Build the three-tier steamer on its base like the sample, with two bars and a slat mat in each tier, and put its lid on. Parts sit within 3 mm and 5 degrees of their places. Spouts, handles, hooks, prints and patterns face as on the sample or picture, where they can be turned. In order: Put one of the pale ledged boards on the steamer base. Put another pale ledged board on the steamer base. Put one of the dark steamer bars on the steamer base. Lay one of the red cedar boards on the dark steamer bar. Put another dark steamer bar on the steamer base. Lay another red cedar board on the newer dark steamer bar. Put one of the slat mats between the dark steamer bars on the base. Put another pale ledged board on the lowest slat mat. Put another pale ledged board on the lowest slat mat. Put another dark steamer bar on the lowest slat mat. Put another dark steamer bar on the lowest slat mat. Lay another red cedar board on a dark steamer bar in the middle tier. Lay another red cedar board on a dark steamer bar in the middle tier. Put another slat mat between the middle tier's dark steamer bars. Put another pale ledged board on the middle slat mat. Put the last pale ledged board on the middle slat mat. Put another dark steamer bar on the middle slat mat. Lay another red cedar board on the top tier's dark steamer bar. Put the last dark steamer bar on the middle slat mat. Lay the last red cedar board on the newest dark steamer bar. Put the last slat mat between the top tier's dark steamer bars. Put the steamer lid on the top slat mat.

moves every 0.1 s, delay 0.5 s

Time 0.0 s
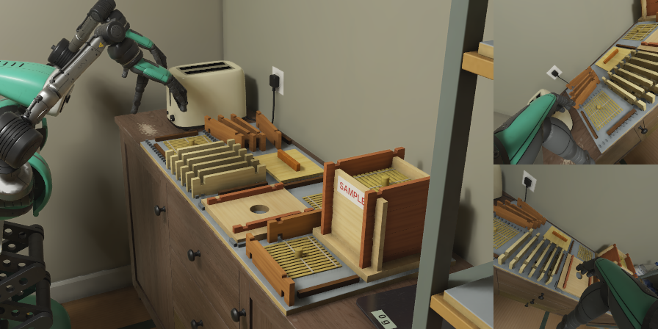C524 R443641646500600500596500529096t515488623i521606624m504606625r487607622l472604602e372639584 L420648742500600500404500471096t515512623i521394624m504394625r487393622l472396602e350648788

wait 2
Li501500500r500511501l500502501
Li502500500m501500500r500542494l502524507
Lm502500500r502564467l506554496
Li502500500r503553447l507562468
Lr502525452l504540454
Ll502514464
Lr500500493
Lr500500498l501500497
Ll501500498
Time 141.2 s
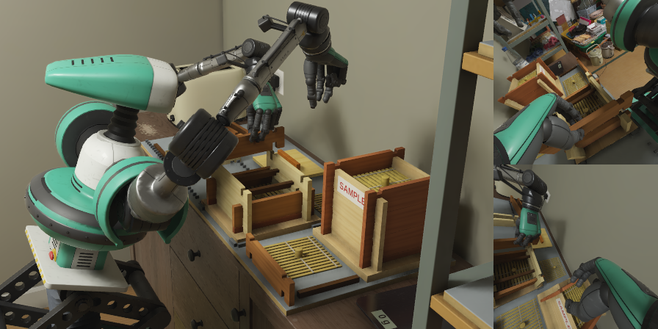C524 R536619594500600500549500587031t515524624i524570625m506569625r490540566l479539559e479614518 L502664651482598500461493592008t515465625i523442626m505443626r490460566l479461560e439648714

L499514500500500501500e498506503
L500513500e499505502
L500511500
L499511500
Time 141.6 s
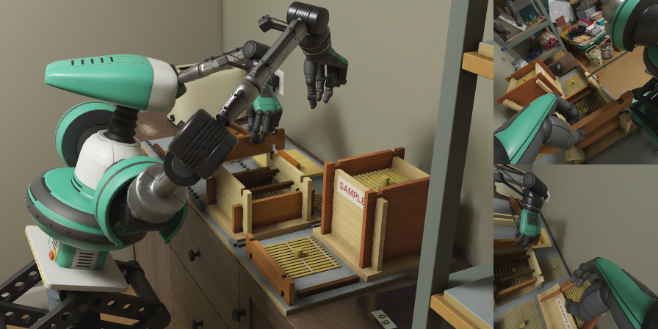C524 R536619594500600500549500587031t515524624i524570625m506569625r490540566l479539559e479614518 L502665651480598499462494592008t515465625i523442626m505443626r490460566l479461560e440649714

L499511500
L500508500
L500504500
L500501500
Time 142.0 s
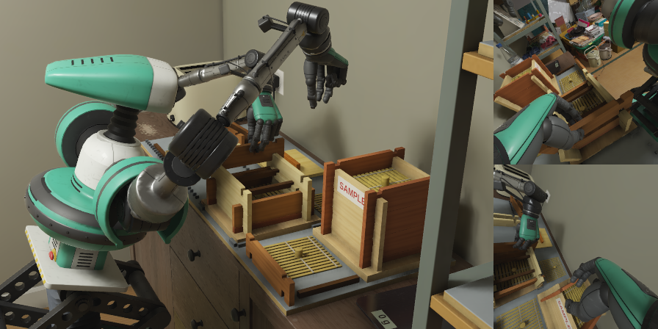C524 R536619594500600500549500587031t515524624i524570625m506569625r490540566l479539559e479614518 L502671651479598498463494593008t515465625i523442626m505443626r490460566l479461560e439651715

hold
hold
Lt501490497i499505498m500504498
L500500500t500497499i500502499m500502499
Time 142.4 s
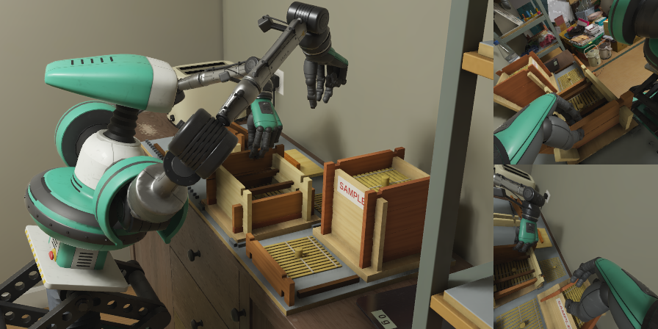C524 R536619594500600500549500587031t515524624i524570625m506569625r490540566l479539559e479614518 L502676651479598498463494593008t515465625i523442626m505443626r490460566l479461560e439653716

Lt500501500i500499500m500499500
Lt500501500i500499500m500499500
Lt500502500i500498500m500498500
Lt500502500i500497500m500497500
Lt500501500i500499500m500499500
Lt500504500i500495500m500494500
Lm501496500
Lt500502499i501497499m501496499
Lm501499499
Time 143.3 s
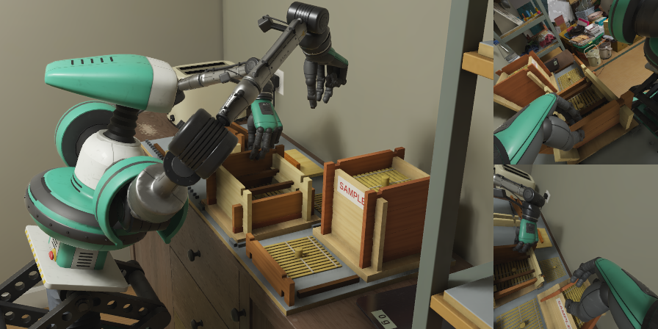C524 R536619594500600500549500587031t515524624i524570625m506569625r490540566l479539559e479614518 L502676651479598498463494593011t515467625i523440626m505441626r490460566l479461560e439653716

hold
hold
L499492500
L499483500
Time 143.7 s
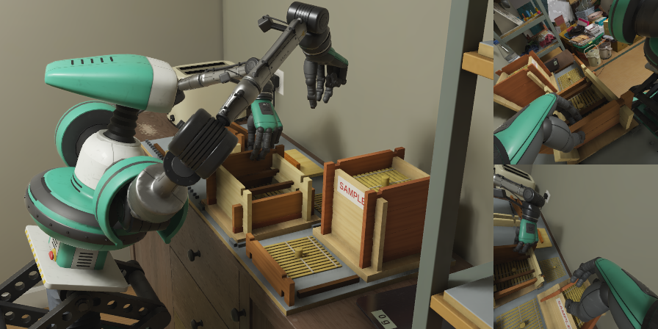C524 R536619594500600500549500587031t515524624i524570625m506569625r490540566l479539559e479614518 L502676651479598498463494593019t515470625i523436626m505436626r490460566l479461560e439653716

L499476509500495500500
L497475522501489500500
L495480535501484500500e476491513
L494490543501481500500e470494516
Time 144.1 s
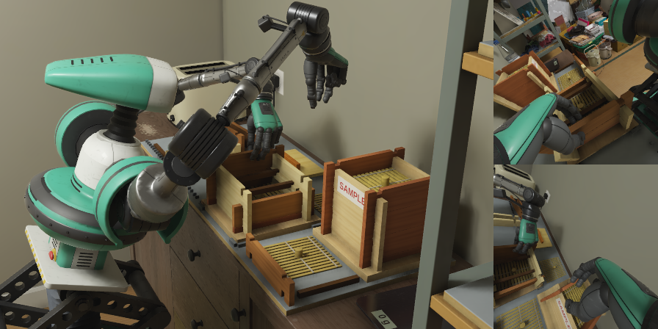C524 R536619594500600500549500587031t515524624i524570625m506569625r490540566l479539559e479614518 L502676651479598498463494593020t515471624i524435625m506435625r490460566l479461560e439653716

L494498546501480500500
L494502545502481501500
L495504545502481501500
L495506545502481501500
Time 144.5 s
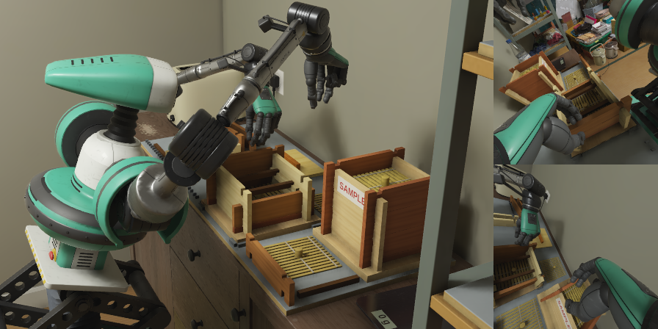C524 R536619594500600500549500587031t515524624i524570625m506569625r490540566l479539559e479614518 L502666657479598497453493588020t515471624i524435625m506435625r490460566l479461560e437650717

L495507545501481501500
L494508545501481501500e472503508
L494508545501480501500
L494507544502480501500
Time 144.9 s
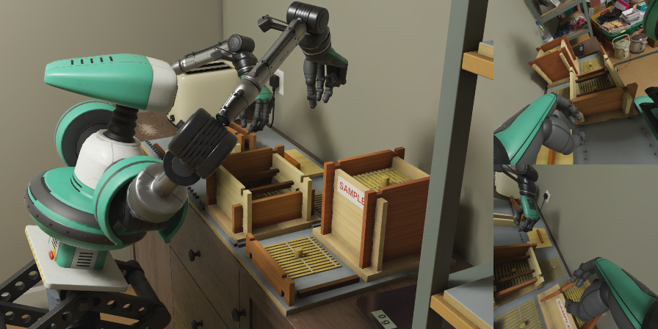C524 R536619594500600500549500587031t515524624i524570625m506569625r490540566l479539559e479614518 L499666676480598493430491571020t515471624i524435625m506435625r490460566l479461560e424650724

L495506544502481501500
L495508544501481501500
L495509545501481502500
L495508545501481502500e486501501
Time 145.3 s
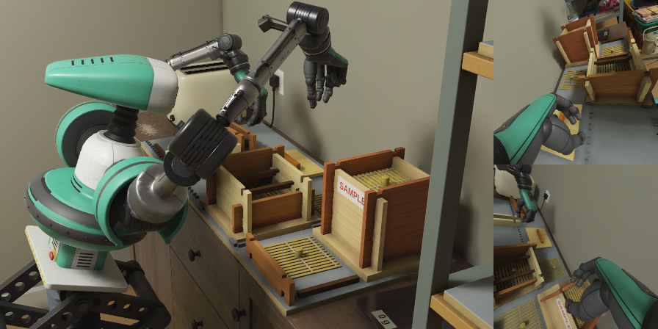C524 R536619594500600500549500587031t515524624i524570625m506569625r490540566l479539559e479614518 L497669695481598488413489549020t515471624i524435625m506435625r490460566l479461560e412652727

L494508544501481501500
L494507544501480501500
L494510544501480502500
L495510545501481502500
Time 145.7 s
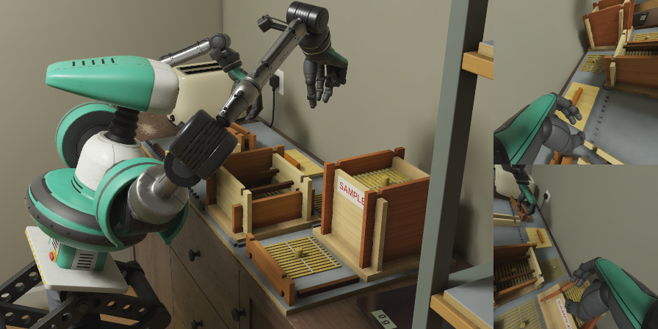C524 R536619594500600500549500587031t515524624i524570625m506569625r490540566l479539559e479614519 L495672713484597484403487522020t515471624i524435625m506435625r490460566l479461560e404655729

L495512544501481501500
L494514543501481501500
L494517539500481501500
L495521535500482502500
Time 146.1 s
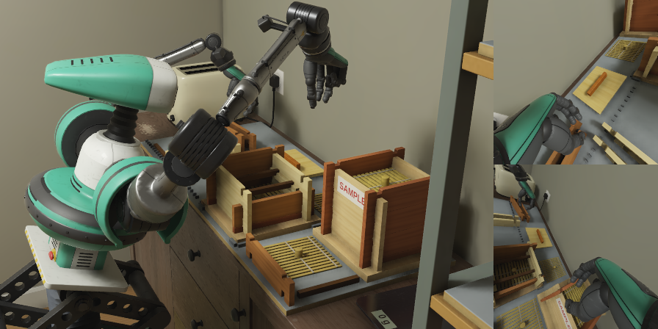C524 R536619594500600500549500587031t515524624i524570625m506569625r490540566l479539559e479614518 L493676732486597481401485494020t515471624i524435625m506435625r490460566l479461560e398656730

L497522523500486501500e495503500
L499519510501491501500e495501500
L500512502501496500500
hold
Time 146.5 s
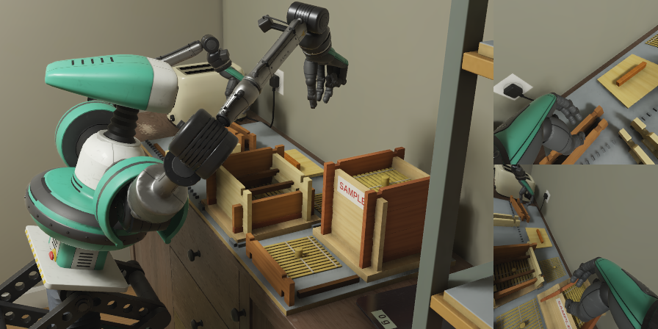C524 R536619594500600500549500587031t515524624i524570625m506569625r490540566l479539559e479614518 L490681750490597478407483467020t515471624i524435625m506435625r490460566l479461560e397657730

hold
L500499500500500500500
hold
L499506499
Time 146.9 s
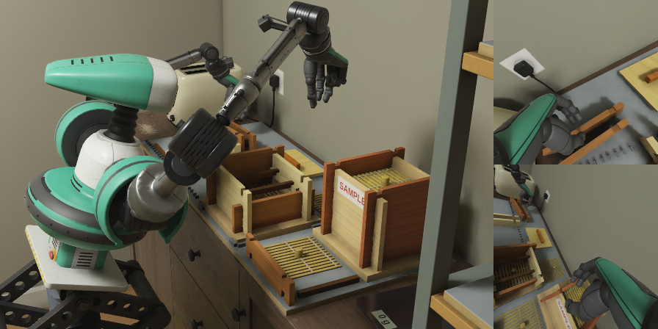C524 R536619594500600500549500587031t515524624i524570625m506569625r490540566l479539559e479614518 L489690758492597476415481451020t515471624i524435625m506435625r490460566l479461560e395659730

L499514499
L499518500500499500500
L500517500
L500512500
hold
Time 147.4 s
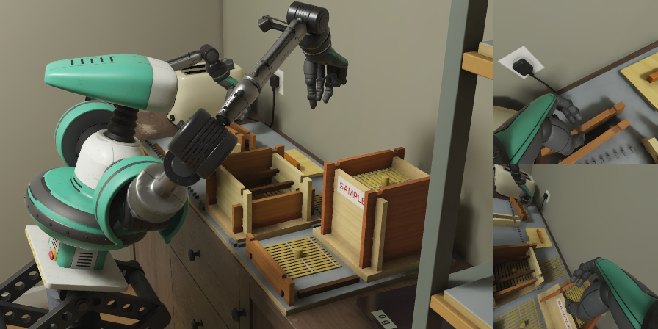C524 R536619594500600500549500587031t515524624i524570625m506569625r490540566l479539559e479614518 L490691758493597476415482451020t515471624i524435625m506435625r490460566l479461560e395659730

hold
hold
L500500500t500497500i500503500m500504500
Lt500496500i500504500m500505500
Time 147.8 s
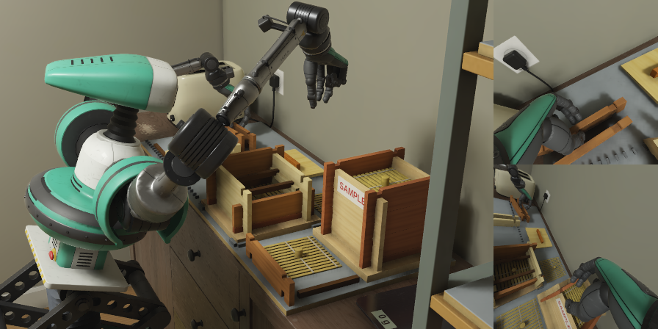C524 R536619594500600500549500587031t515524624i524570625m506569625r490540566l479539559e479614518 L489698758493597476415482450020t515471624i524435625m506435625r490460566l479461560e393661730

hold
Lt500497500i500504500m500505500
Lt500497500i500504500m500505500
Lt500497500i500504500m500505500
Lt500496500i498502500m499506497
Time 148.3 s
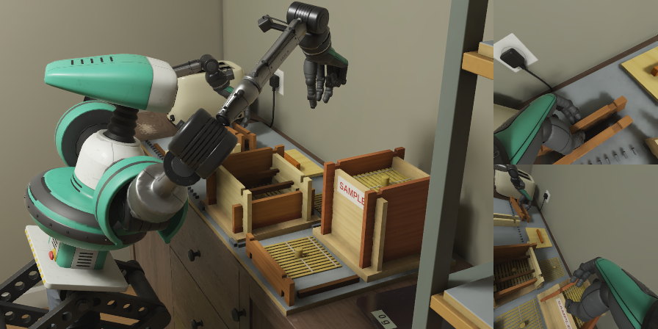C524 R536619594500600500549500587031t515524624i524570625m506569625r490540566l479539559e479614518 L489698758493597476415482450018t515469624i524437625m506437625r490460566l479461560e393661730

Lt502486495i498506498m499505497
Lt502486495
Li498506498
Lt501489496i498506498m500505498
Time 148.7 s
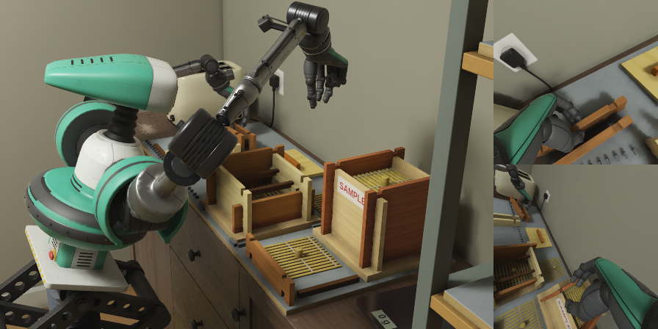C524 R536619594500600500549500587031t515524624i524570625m506569625r490540566l479539559e479614518 L489698758493597476415482450011t515467624i524441625m506442626r490460566l479461560e393661730

hold
hold
hold
hold
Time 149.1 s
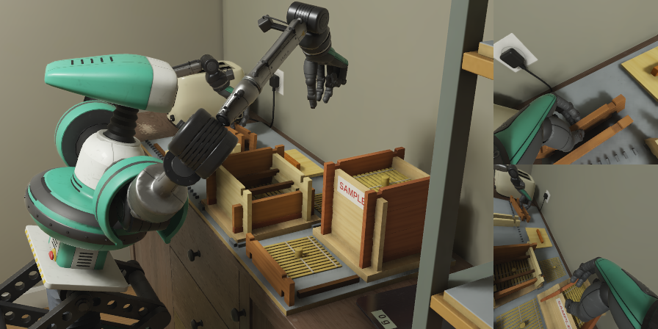C524 R536619594500600500549500587031t515524624i524570625m506569625r490540566l479539559e479614518 L489698758493597476415482450008t515465624i523442625m506442625r490460566l479461560e393661730

hold
L499490500
L499479500
L500463499
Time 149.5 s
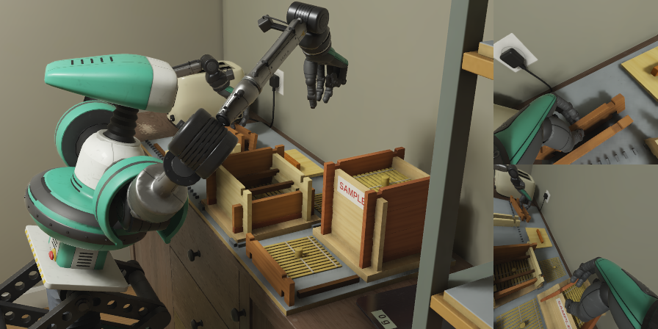C524 R536619594500600500549500587031t515524624i524570625m506569625r490540566l479539559e479614518 L489698758493597476415482450008t515465623i521442625m506442625r490460566l479461560e393661730

L501452497500501500500
L501446493500506500500e515482499
L502446487500512500500e516481497
L504449478501516499500e517483497
L506454469501517499500e516485496
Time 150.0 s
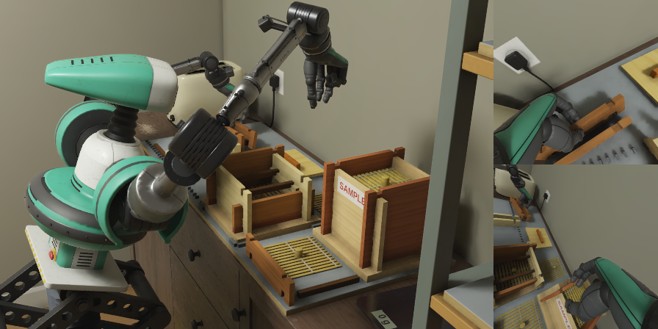C524 R536619594500600500549500587031t515524624i524570625m506569625r490540566l479539559e479614518 L489695758493597476415482450008t515465623i521442625m506442625r490460566l479461560e394660730

L506463461500517499500e512487496
L508471454500516499500e511490497
L509481449500516499500e507493497
L509488446500517499500
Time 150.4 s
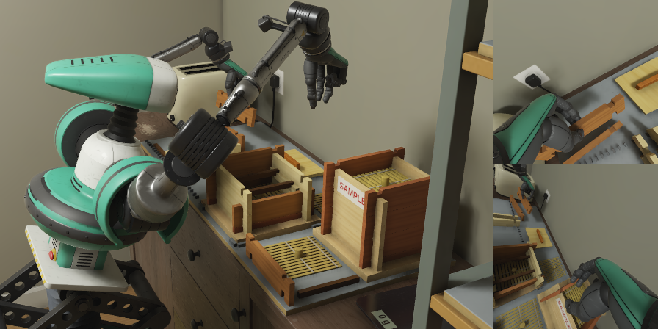C524 R536619594500600500549500587031t515524624i524570625m506569625r490540566l479539559e479614518 L490674756491597477411482457008t515465623i521442625m506442625r490460566l479461560e399654729

L509495445500517499500
L510497445499517499500
L510499444499516499500
L509499444499516499500e515495496
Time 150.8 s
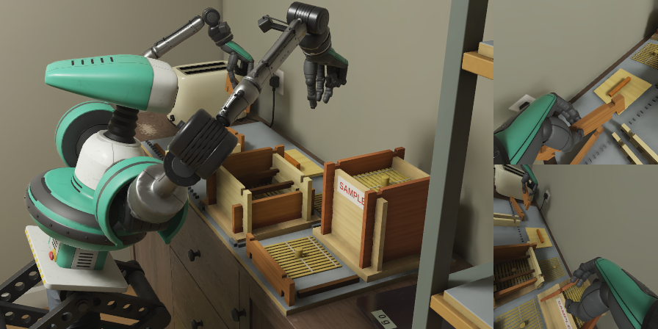C524 R536619594500600500549500587031t515524624i524570625m506569625r490540566l479539559e479614518 L492658740488597480404484479008t515465623i521442625m506442625r490460566l479461560e405649728

L509500444499517499500e516494495
L510499445499517499500e519496494
L510500445499516499500e524495492
L510499445499516499500e524496491
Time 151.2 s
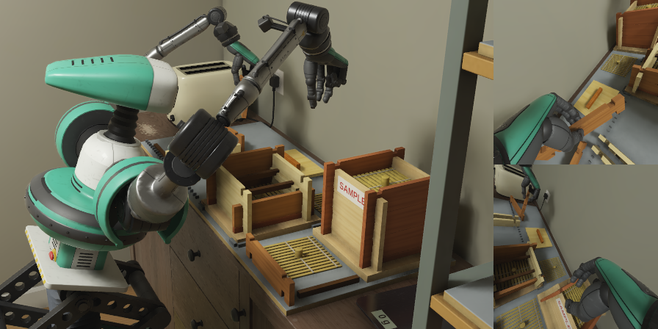C524 R536619594500600500549500587031t515524624i524570625m506569625r490540566l479539559e479614518 L497654718485598484401485504008t515465623i521442625m506442625r490460566l479461560e408647727

L509499444499517499500e525496489
L509499444499517498500e529494486
L510500445499516499500e529495484
L510498445499516499500e531495481
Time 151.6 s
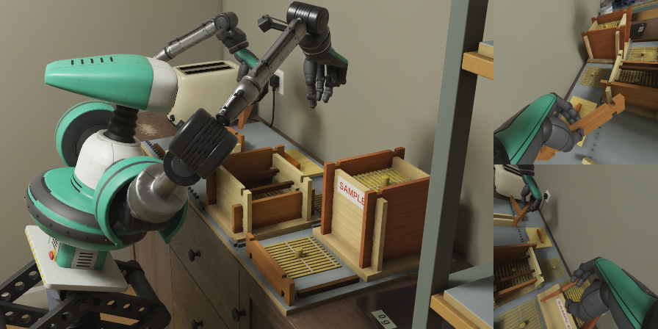C524 R536619594500600500549500587031t515524624i524570625m506569625r490540566l479539559e479614518 L501654694483598488405487528008t515465623i521442625m506442625r490460566l479461560e415646725

L509500445499516499500e530495479
L509499445499516499500
L509499445499516499500
L509501444498517499500
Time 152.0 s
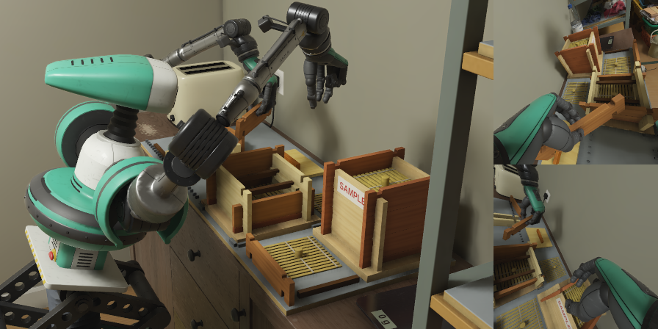C524 R536619594500600500549500587031t515524624i524570625m506569625r490540566l479539559e479614518 L505655671481598491414488550008t515465623i521442625m506442625r490460566l479461560e427644720

L509503444498517499500e530498467
L509505446499516499500e528498464
L509510450499515499500e525502465
L507517456499514499500e522507469
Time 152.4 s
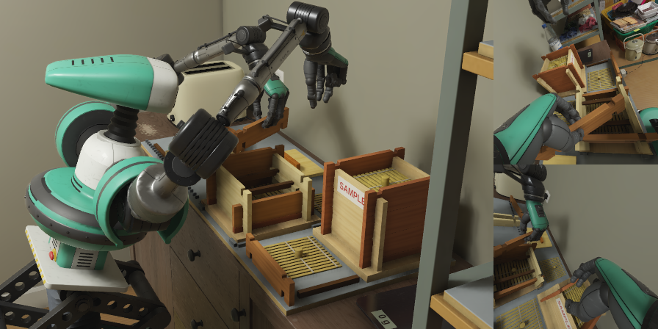C524 R536619594500600500549500587031t515524624i524570625m506569625r490540566l479539559e479614518 L509654648481598495428490569008t515465623i521442625m506442625r490460566l479461560e440641711

L505519472499511499500
L502518489499506499500
L500512499
hold
